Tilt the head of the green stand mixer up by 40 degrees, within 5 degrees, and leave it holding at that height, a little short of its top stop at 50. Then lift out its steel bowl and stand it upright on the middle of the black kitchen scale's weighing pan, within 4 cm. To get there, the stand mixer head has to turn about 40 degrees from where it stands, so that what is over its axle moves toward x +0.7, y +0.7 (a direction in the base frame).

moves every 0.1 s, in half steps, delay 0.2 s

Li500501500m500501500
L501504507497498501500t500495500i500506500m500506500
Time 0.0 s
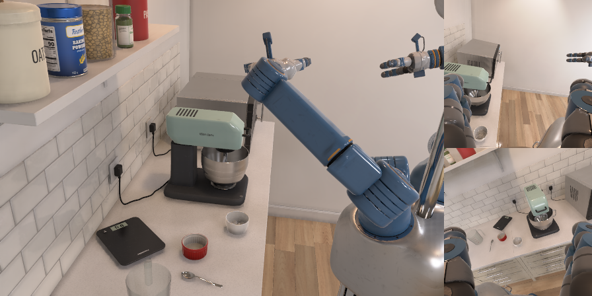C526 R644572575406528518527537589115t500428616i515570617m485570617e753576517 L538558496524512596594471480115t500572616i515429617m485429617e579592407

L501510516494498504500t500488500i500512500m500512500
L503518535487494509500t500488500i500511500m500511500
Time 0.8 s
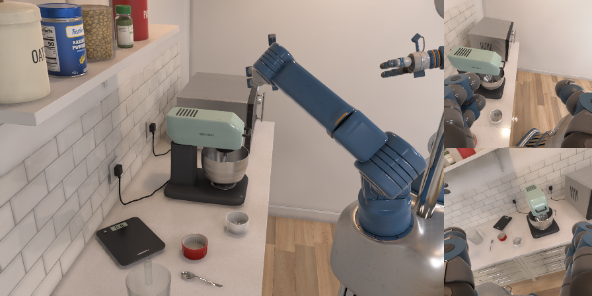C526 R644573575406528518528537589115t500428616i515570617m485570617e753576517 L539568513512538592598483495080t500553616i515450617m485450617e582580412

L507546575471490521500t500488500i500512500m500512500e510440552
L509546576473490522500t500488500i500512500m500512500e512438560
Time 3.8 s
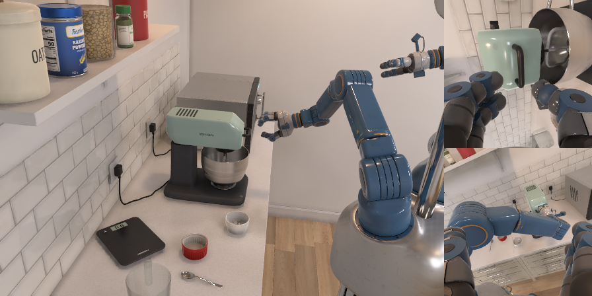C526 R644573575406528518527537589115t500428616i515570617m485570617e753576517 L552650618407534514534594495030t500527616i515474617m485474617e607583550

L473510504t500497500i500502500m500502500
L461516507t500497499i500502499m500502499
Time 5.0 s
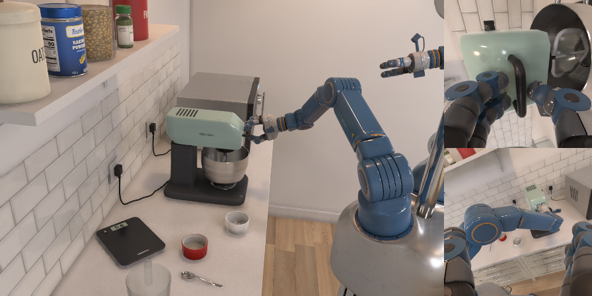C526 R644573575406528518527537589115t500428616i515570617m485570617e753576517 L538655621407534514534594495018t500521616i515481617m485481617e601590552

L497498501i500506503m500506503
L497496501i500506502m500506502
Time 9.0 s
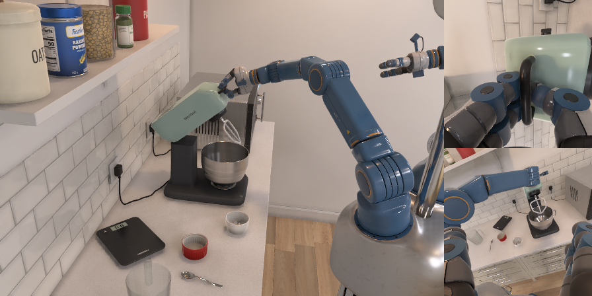C526 R643573575406528518528537589115t500428616i515570617m485570617e753576517 L509609625411536527536593494000t500519614i515498616m485500615e585574539

Lt500501500i500499501
Lt500501499i500498501m500499501
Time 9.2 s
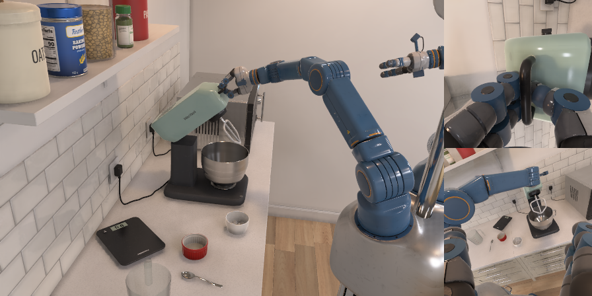C526 R643573575406528518528537589115t500428616i515570617m485570617e753576517 L509609625411536527536593494000t500519614i515498617m485499616e585574539

Lt500501499i500498501m500497501
Lt500505499i500494502m500491503
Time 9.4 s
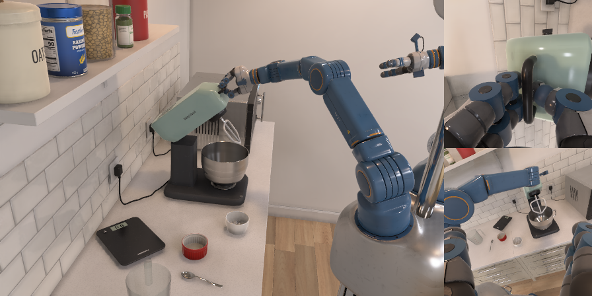C526 R643573575406528518527537589115t500428616i515570617m485570617e753576517 L509609625411535528535593495001t500522615i515497617m485499616e585574539

Lt500507500i500484499m500479499
Lt500507501m500481501
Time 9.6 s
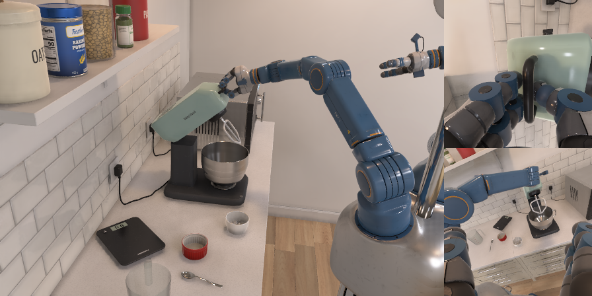C526 R643573575406528518527537589115t500428616i515570617m485570617e753576517 L509608625411535528535594495003t500524615i515496617m485499616e585574539

Lt500506501i500488500
Lt500501501i500492501
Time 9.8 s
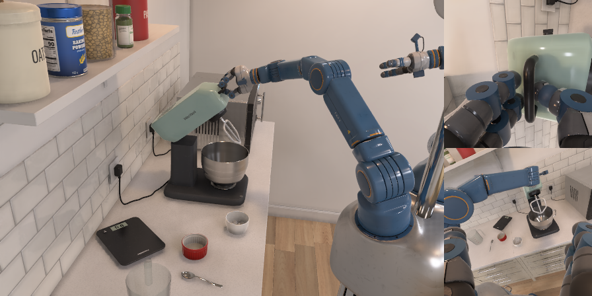C526 R643573575406528518527537589115t500428616i515570617m485570617e753576517 L509608625411535528535594495008t500526615i515494618m485497617e585574538

L502504501t500498501
L504506500t500497500
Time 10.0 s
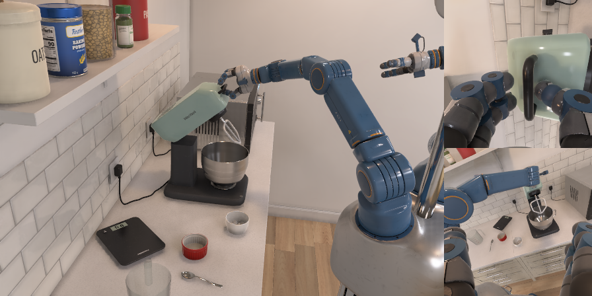C526 R644573575406527518527537589115t500428616i515570617m485570617e753576517 L510608624411535528535593495023t500531615i515485616m485485617e585574538

L505506498t500497500
L505502498
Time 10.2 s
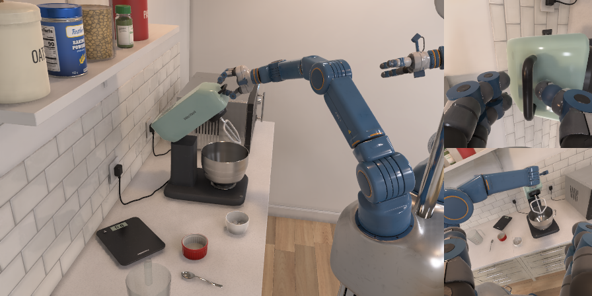C526 R644573575406528518527537589115t500428616i515570617m485570617e753576517 L510608625411535528536593495026t500530616i515482617m485481617e585574538

L508500497t500499500
L512500495t500499500
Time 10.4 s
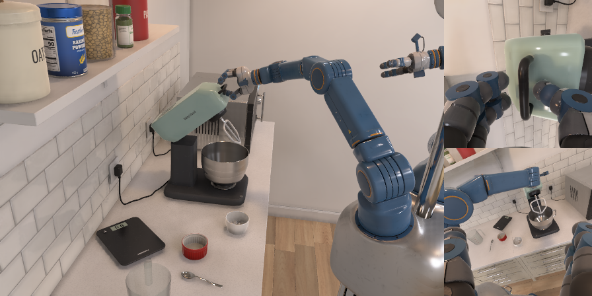C526 R644573575406528518527537589115t500428616i515570617m485570617e753576517 L511609624411536528536593495025t500528616i515481618m485480617e586573538

L517496493t500498500
L525490486498502499500t500496500
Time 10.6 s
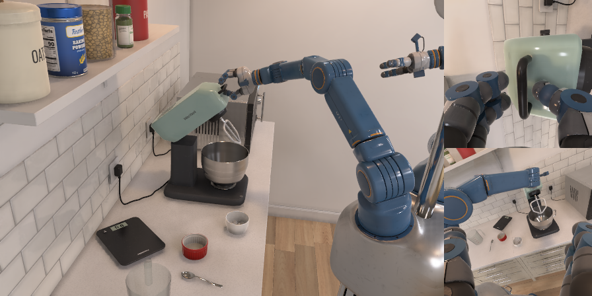C526 R644573575406528518527537589115t500428616i515570617m485570617e753576517 L511609624411536528536593495025t500528616i515481618m485480617e586573538

L534490468496506496500t500495500
L539490448493512492500t500501500i500494500m500494500
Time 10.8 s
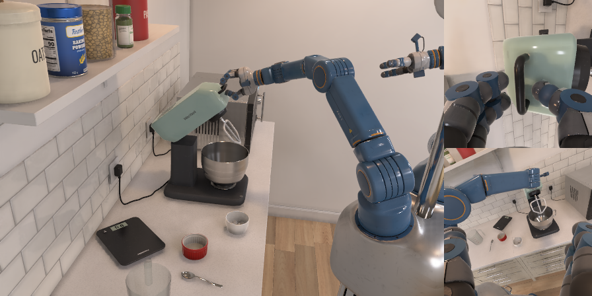C526 R644573575406528518527537589115t500428616i515570617m485570617e753576517 L513609624411535528536593495024t500527616i515481618m485480617e587571537

L539496426489520490500
L535508412487526489500m500495500
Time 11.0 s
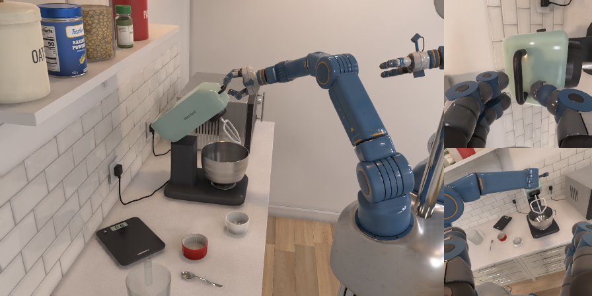C526 R644573575406528518527537589115t500428616i515570617m485570617e753576517 L517608621412537530537593492022t500525616i515481618m485480617e589567534

L531528411487528487500
L525548419486528484500
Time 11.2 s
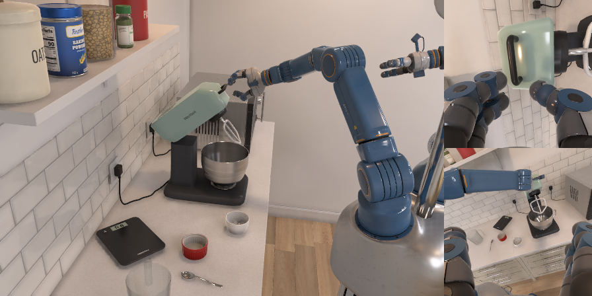C526 R644573575405528518527537589115t500428616i515570617m485570617e753576517 L521607613416541534539591486025t500525616i515478618m485477617e589558525

L518568433486528484500
L510584449485528486500
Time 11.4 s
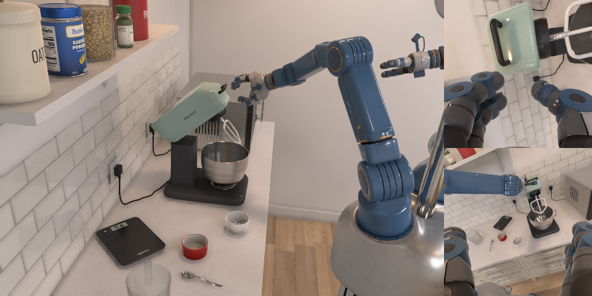C526 R644572575405527518527537589115t500428616i515570617m485570617e753576517 L525610603422547541541588478029t500527616i515475618m485475617e588552514

L505596469485528486500
L501602485485528486500
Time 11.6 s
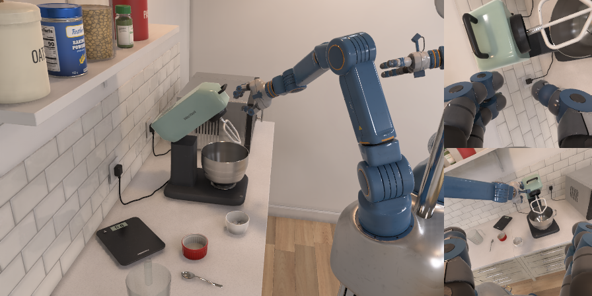C526 R644573575405527518527537589115t500428616i515570617m485570617e753576517 L527617595429553547543585468030t500527616i515475618m485475617e586549506

L500604496485528486500
L500604504486528484500
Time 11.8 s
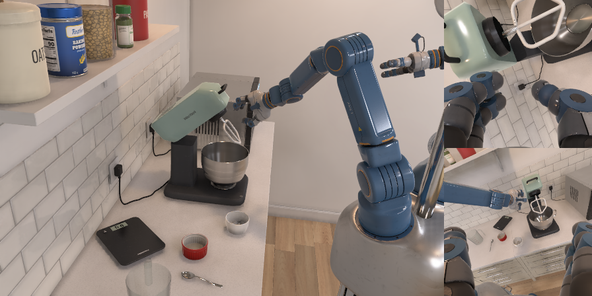C526 R644573575405527518527537589115t500428616i515570617m485570617e753576517 L528628591437559551543580459030t500527616i515475618m485474617e583550505

L498602513488528485500
L498600517487528487500
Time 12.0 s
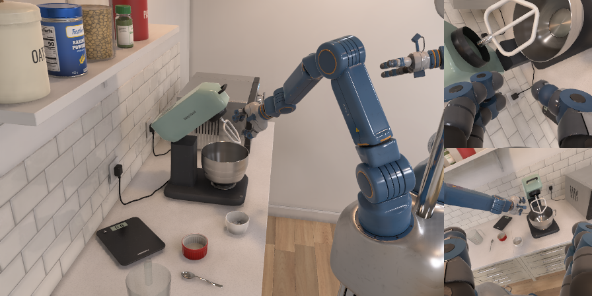C526 R644573575406528518527537589115t500428616i515570617m485570617e753576517 L528636591444564553543577452030t500527616i515475618m485474617e579553508

L499594520487528487500
L501582521490524488500
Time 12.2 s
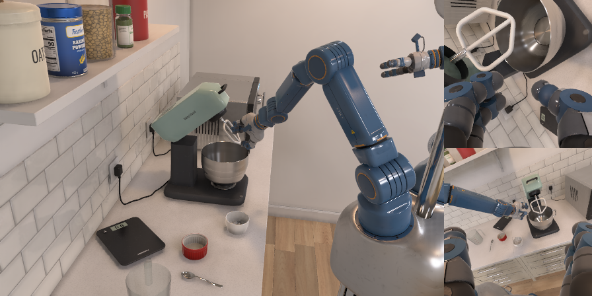C526 R644573575406528518527537589115t500428616i515570617m485570617e753576517 L528651592456571555541570442030t500527616i515475618m485474617e573558511

L499558515493516492500
L500532509496510496500
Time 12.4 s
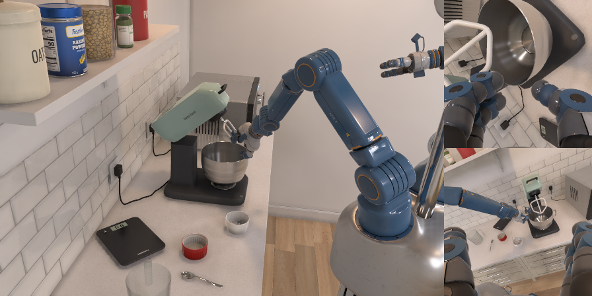C526 R644573575406528518528537589115t500428616i515570617m485570617e753576517 L527661595466576555538565434030t500527616i515475618m485474617e568564516

L500512504
L500502500500502500500
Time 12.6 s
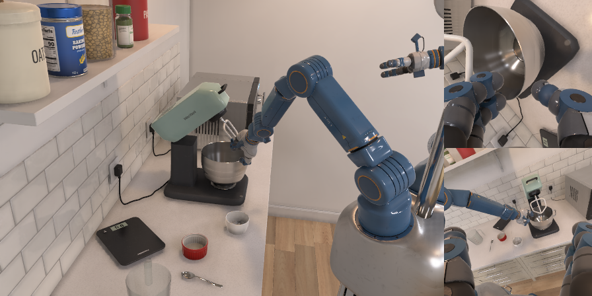C526 R644573575406528518528537589115t500428616i515570617m485570617e753576517 L527669596472579555535561429030t500527616i515475618m485474617e565569519

hold
hold
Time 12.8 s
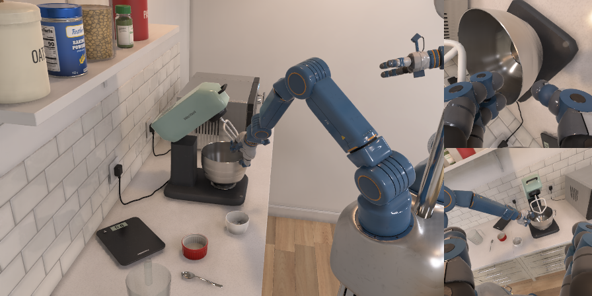C526 R644573575406528518527537589115t500428616i515570617m485570617e753576517 L527670597474580555534561428030t500527616i515475618m485474617e565570520

L498506504
L497514505
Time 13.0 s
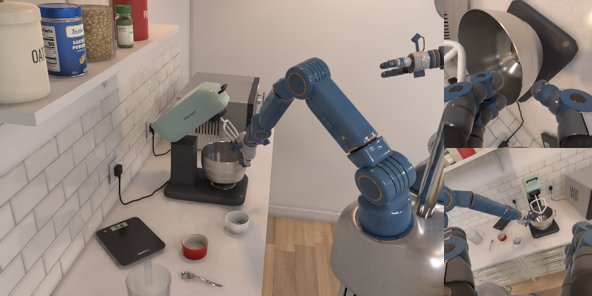C526 R644573575406528518527537589115t500428616i515570617m485570617e753576517 L527670597474580555534561428030t500527616i515475618m485474617e564570520

L496526509
L493536514t500498500i500504499m500502500
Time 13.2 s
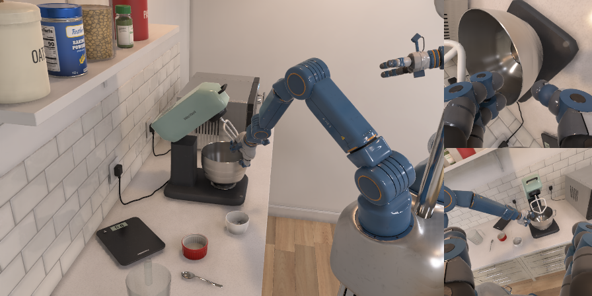C526 R644573575406528518527537589115t500428616i515570617m485570617e753576517 L527671597474579555534561428030t500527616i515475618m485474617e564571520

L493540514t500495500i500506499m500505500
L495536511i500506500
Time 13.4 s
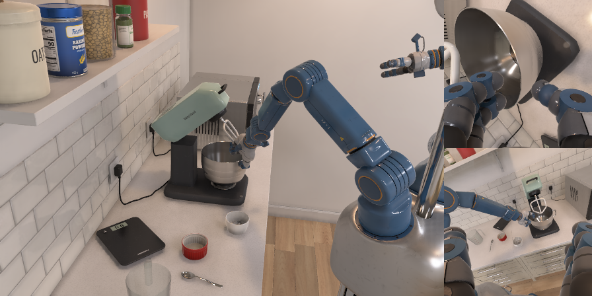C526 R644573575406528518527537589115t500428616i515570617m485570617e753576517 L527673598474580555534561428030t500527616i515475618m485474617e562573521

L496532507t500495500m500505500
L498528504t500498500i500501500m500501500e483526503
